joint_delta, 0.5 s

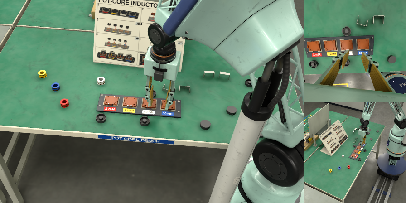R joints -24 28 136 -2 15 57, 502 211 73, 1 -1 -100, -50 -86 0, 56. Torso joints 53. Base. Camera -373 542 1065, 65 -22 -73, -28 -96 5

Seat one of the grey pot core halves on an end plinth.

R425513498525493668500 B500500500
